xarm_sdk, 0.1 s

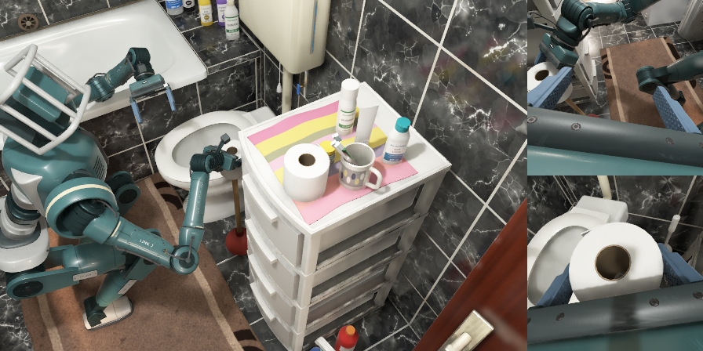R 563 -79 607, 69 43 -59, 53 -85 0, 100. L 366 77 762, -12 -86 -49, -93 27 -25, 110. Camera 147 -1082 1844, 29 55 -78, 88 -48 -1
right.set_servo_cartesian([563.0, -79.0, 607.3, 179.6, -54.1, 32.4])
right.set_gripper_position(774)
left.set_servo_cartesian([366.4, 77.3, 762.1, -153.3, -56.4, -129.2])
left.set_gripper_position(850)

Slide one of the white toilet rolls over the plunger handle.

right.set_servo_cartesian([562.9, -79.1, 584.3, 179.6, -54.2, 32.4])
right.set_gripper_position(767)
left.set_servo_cartesian([366.4, 77.2, 762.0, -153.3, -56.4, -129.2])
